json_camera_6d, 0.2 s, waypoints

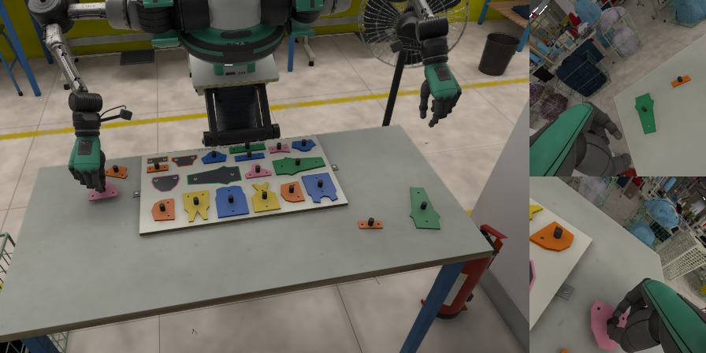R -440 24 1105, -1 74 68, 3 68 -74, 1, tips 15 36 124, 16 60 125, 7 44 70, -10 40 62, -21 39 56. L 424 -151 1066, 0 74 68, -27 -65 71, 12, tips 15 -27 125, 15 -66 126, 7 -43 74, -10 -40 66, -21 -39 59. Base. Camera 783, 0 -74 -68
{"right": {"position": [-0.440, 0.024, 1.105], "rotation": [0.999, -0.019, 0.029, 0.034, 0.677, -0.735], "gripper": 0.001, "thumb": [0.015, 0.036, 0.124], "index": [0.016, 0.060, 0.125], "middle": [0.007, 0.044, 0.070], "ring": [-0.010, 0.040, 0.062], "little": [-0.021, 0.039, 0.056]}, "left": {"position": [0.424, -0.151, 1.066], "rotation": [-0.964, 0.177, -0.199, -0.266, -0.652, 0.710], "gripper": 0.012, "thumb": [0.015, -0.027, 0.125], "index": [0.015, -0.066, 0.126], "middle": [0.007, -0.043, 0.074], "ring": [-0.010, -0.040, 0.066], "little": [-0.021, -0.039, 0.059]}, "base": [0.000, 0.000, 0.000]}

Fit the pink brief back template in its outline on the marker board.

{"right": {"position": [-0.438, 0.001, 1.084], "rotation": [0.998, -0.043, 0.055, 0.069, 0.676, -0.734], "gripper": 0.000, "thumb": [0.016, 0.045, 0.121], "index": [0.017, 0.051, 0.122], "middle": [0.007, 0.044, 0.067], "ring": [-0.010, 0.040, 0.059], "little": [-0.021, 0.039, 0.054]}, "left": {"position": [0.424, -0.152, 1.066], "rotation": [-0.964, 0.177, -0.199, -0.266, -0.652, 0.710], "gripper": 0.013, "thumb": [0.015, -0.027, 0.125], "index": [0.015, -0.066, 0.126], "middle": [0.007, -0.044, 0.074], "ring": [-0.010, -0.040, 0.066], "little": [-0.021, -0.039, 0.059]}, "base": [0.000, 0.000, 0.000]}
